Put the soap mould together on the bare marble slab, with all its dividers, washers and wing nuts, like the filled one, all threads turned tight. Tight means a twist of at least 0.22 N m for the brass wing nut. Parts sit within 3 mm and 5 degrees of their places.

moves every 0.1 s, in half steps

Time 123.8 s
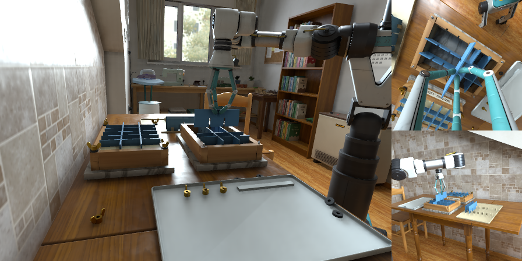C515 R524535447500600501526501404006t500493699i509505699m491506699e548461536

hold
hold
R502504502502502500500
R502512502506504499500
R502518500506504499500
R502520500
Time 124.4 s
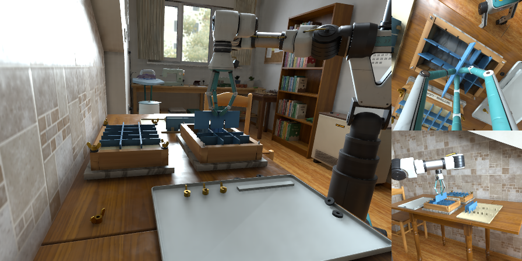C515 R524537447500600502525502403006t500493699i509505699m491506699e548462534

R502520500
R502518502
R502518500
R502516500
R504512501
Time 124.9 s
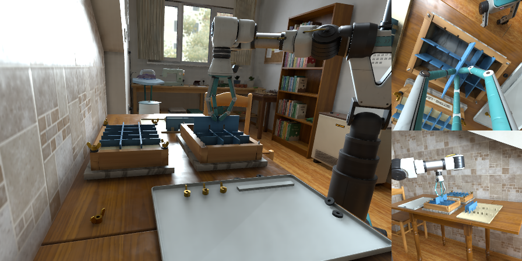C515 R524542447501600503524503403006t500493699i509505699m491506699e547463534

hold
hold
hold
hold
R502502500
R500506500500500502500
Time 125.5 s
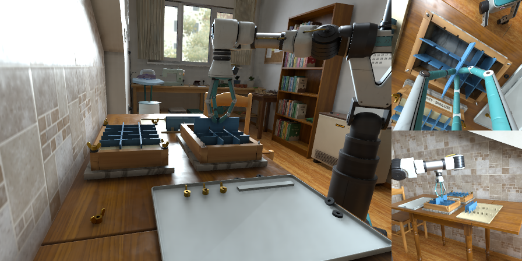C515 R524543447501600503524503403006t500493699i509505699m491506699e547463534

R500510502
R502512502
R504514501
R504514499
R502510500
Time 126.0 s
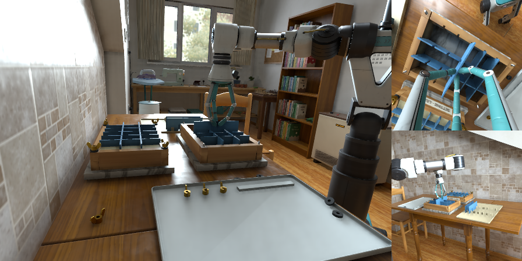C515 R524547447500600504524503403006t500493699i509505699m491506699e547464533

hold
hold
hold
R504512501
R504526501500500502500
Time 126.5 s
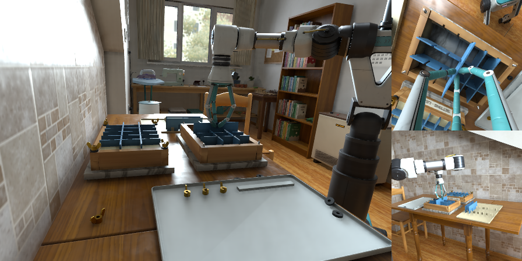C515 R524548447500600504524503403006t500493699i509505698m491506699e547464533

R504534501
R504530499
R504520499500500502500
R504512501
hold
